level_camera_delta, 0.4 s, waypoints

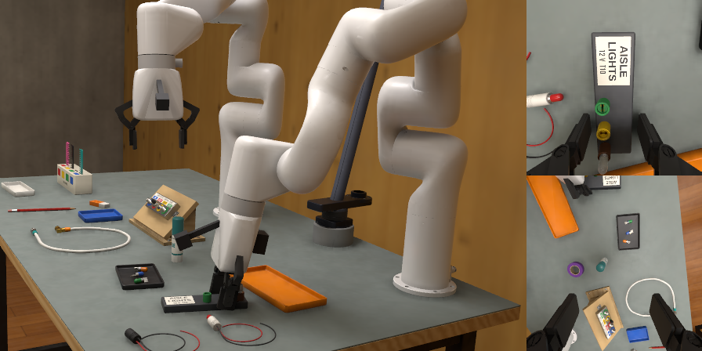R -206 196 1346, 6 99 -10, -97 3 -25, 89. L -49 426 1125, -17 98 -4, -26 0 97, 62. Camera 454, 1 18 98, 100 -5 0

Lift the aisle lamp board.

L500500500500500500460
